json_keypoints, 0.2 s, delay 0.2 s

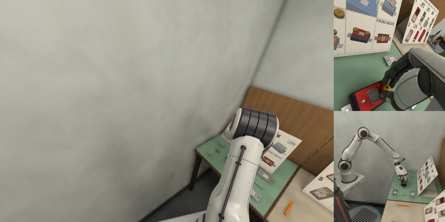R 409 -466 63, -1 -3 -100, -50 -86 3, 14, tips 21 47 176, 34 82 177, 9 83 177, -14 58 82, -31 58 74. Base. Camera 29 140 840, 82 -14 -56, -17 -99 0
{"arm": {"points": [410.1, -462.5, 182.5, 417.7, -451.8, 62.0, 400.6, -481.0, 63.1], "thumb": [20.6, 47.5, 175.6], "index": [33.8, 81.7, 177.5], "middle": [9.4, 83.5, 177.1], "ring": [-13.8, 58.1, 82.1], "little": [-30.6, 58.4, 74.4]}, "base": [0.0, 0.0, 0.000]}

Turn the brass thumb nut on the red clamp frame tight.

{"arm": {"points": [416.0, -467.3, 181.6, 421.0, -465.4, 61.3, 401.6, -470.1, 62.1], "thumb": [24.7, 76.9, 164.4], "index": [30.9, 67.4, 171.6], "middle": [8.3, 69.0, 170.2], "ring": [-14.8, 60.1, 80.1], "little": [-30.4, 59.1, 72.3]}}
